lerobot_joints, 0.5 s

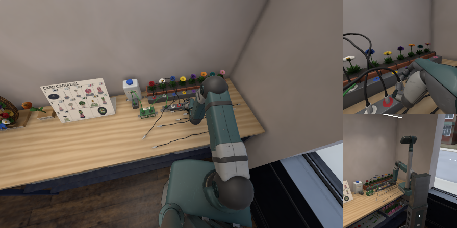R joints -15 66 109 -63 56, 641 192 100, 47 64 -61, 87 -46 19, 1, tips 18 34 106, 18 57 108, 7 45 63. Torso joints 775. Base. Head 10 57. Camera 9 185 893, 53 9 -84, 17 -99 0
{"j1.pos": -14.8, "j2.pos": 66.0, "j3.pos": 108.5, "j4.pos": -62.9, "j5.pos": 56.1, "grip.pos": 1, "thumb_x.pos": 17.7, "thumb_y.pos": 34.5, "thumb_z.pos": 105.5, "index_x.pos": 18.5, "index_y.pos": 57.1, "index_z.pos": 107.7, "middle_x.pos": 6.5, "middle_y.pos": 44.7, "middle_z.pos": 63.5, "t1.pos": 775.1, "forward.pos": 0.0, "left.pos": 0.0, "turn_left.pos": 0.0, "pan.pos": 9.9, "tilt.pos": 57.2}

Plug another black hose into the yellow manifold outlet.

{"j1.pos": -14.1, "j2.pos": 73.2, "j3.pos": 98.6, "j4.pos": -61.5, "j5.pos": 69.9, "grip.pos": 0, "thumb_x.pos": 19.5, "thumb_y.pos": 48.3, "thumb_z.pos": 98.1, "index_x.pos": 21.4, "index_y.pos": 43.7, "index_z.pos": 99.6, "middle_x.pos": 6.5, "middle_y.pos": 44.7, "middle_z.pos": 63.4, "t1.pos": 775.2, "forward.pos": 0.0, "left.pos": 0.0, "turn_left.pos": 0.0, "pan.pos": 9.8, "tilt.pos": 57.2}
